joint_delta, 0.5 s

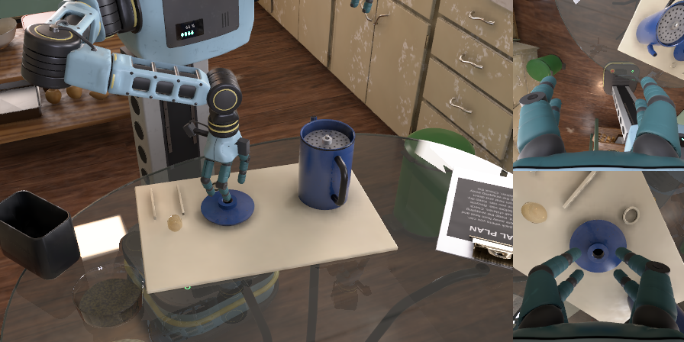R joints 103 42 -113 112 -87 73 129, 426 -141 840, 0 0 -100, -48 88 0, 46, tips 19 -31 131, 19 31 132, -19 31 131, -19 -31 131. L joints 152 59 -121 103 -56 107 -49, 393 291 1133, 0 0 -100, 0 -100 0, 112, tips 19 66 131, 19 -66 131, -19 -66 131, -19 66 131. Torso joints 625. Camera 1269 -639 1614, -66 45 -60, 57 82 0

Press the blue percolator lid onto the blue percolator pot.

R487498493497487489503501t500500500i500500500m500500500r500500500
